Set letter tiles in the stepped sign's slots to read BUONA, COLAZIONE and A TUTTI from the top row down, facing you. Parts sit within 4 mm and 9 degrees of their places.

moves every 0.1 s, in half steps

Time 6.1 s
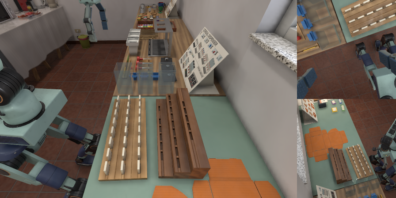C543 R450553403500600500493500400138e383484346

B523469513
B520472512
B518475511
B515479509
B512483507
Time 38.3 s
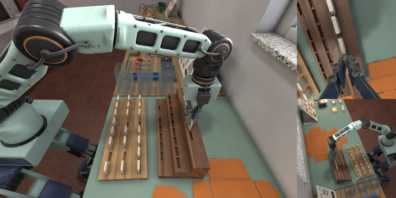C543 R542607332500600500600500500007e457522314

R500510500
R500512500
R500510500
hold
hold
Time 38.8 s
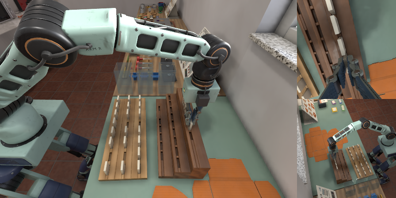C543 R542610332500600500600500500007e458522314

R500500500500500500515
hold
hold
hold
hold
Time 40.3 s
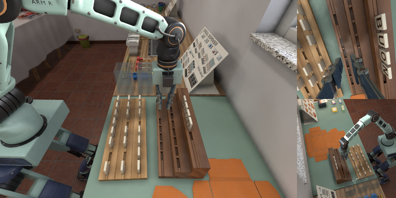C543 R517603347501600500600499502022e439503317

R416554550e471478506
R418554550502498502500e474482514
R420552549e479484519
R423546545500498502500
R438540535
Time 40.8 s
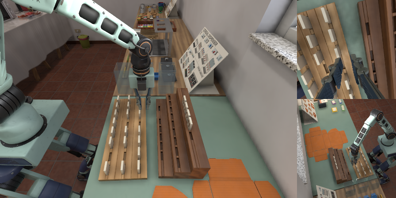C543 R493618361500600500600500504022e433498321

R458532525
R478520513
R493508506
hold
R500500500
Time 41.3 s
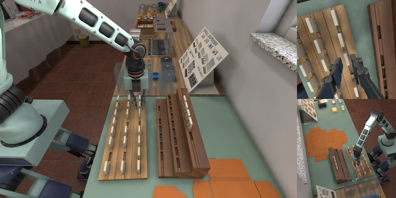C543 R489622363500600500600500504022e432497323

R500500498500498500500
R500514500
R500536500
R500546500
R502538500
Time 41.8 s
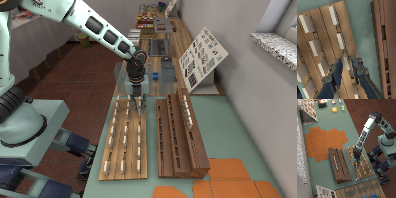C543 R489629363500600500600500505022e436500324

R500522500
R500508500
hold
hold
R500500500500500500478
hold
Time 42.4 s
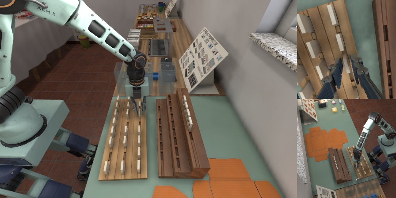C543 R489631363500600500600500505022e437501324

hold
hold
hold
hold
R500494500
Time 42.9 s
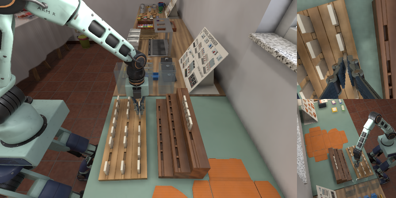C543 R489631363500600500600500505007e437501324

R500478500
R505460493
R518444478
R535440462500502500500
R550444447
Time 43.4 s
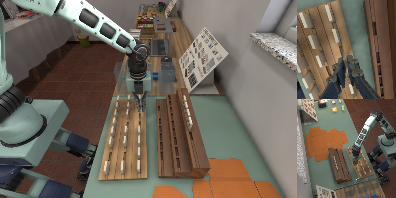C543 R493620359500600500600500505007e432498321

R559448439500502502500
R564452436
R565456438500502500500
R567458437
R568462435500502498500
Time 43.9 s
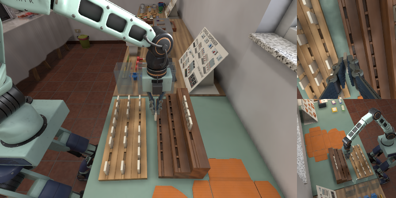C543 R508608344499600501600500503007e435500314

R570466436
R575468437498502500500
R577476439498502500500
R578488445500502498500
R578504453500504498500
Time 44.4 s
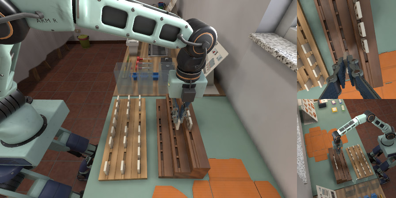C543 R530599325499600501600501501007e447510309

R569518467
R550528484
R529526494
R512514500
hold
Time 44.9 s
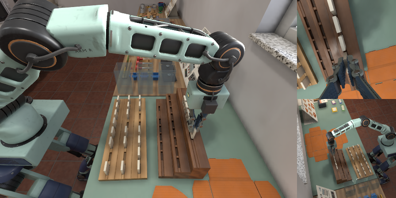C543 R542605321499600500600501500007e456521309

hold
hold
hold
R500504502
R501508504
R501510504
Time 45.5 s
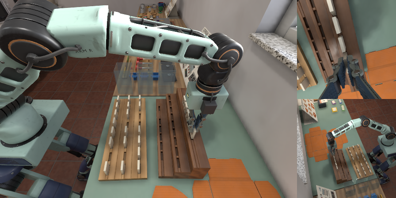C543 R542606321500600500600500500007e456521309

R500510500
R500512500
R500512500
R500512500
R500510500
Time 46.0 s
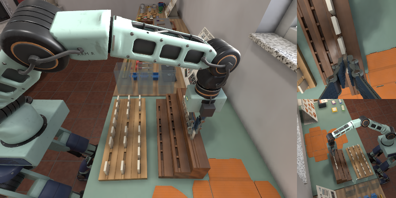C543 R542609321500600500600500500007e457522309

R500508500
R500504500
hold
hold
R500500500500500500515
hold
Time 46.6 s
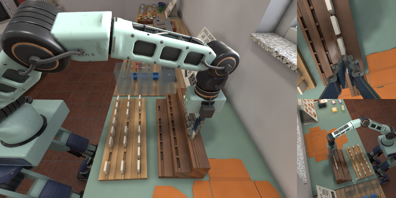C543 R542610321500600500600500500008e457522309

hold
hold
R500492500
R500472500
R494450501
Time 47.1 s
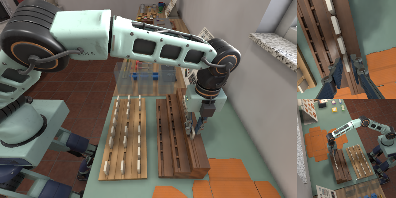C543 R542607321500600500600500500022e456521309

R483430506
R462436512
R433468520500498500500
R414506526
R410534529500496500500
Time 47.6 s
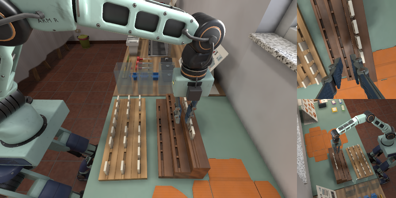C543 R529597325501600500600499501022e444507309

R412548529
R415554526500498502500
R417554525500498502500
R415556526500498502500
R417554525500498502500
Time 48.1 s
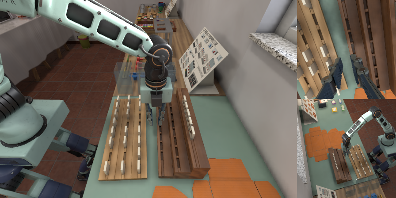C543 R506611332501600500600499503022e431497311

R425550524500498502500
R437544521
R454534516e492496500
R471524508500498500500
hold
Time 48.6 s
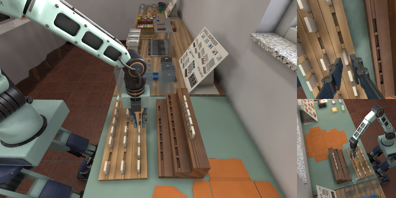C543 R491621337501600500600499504022e427495313

hold
hold
hold
R500522502
R498542502500500502500
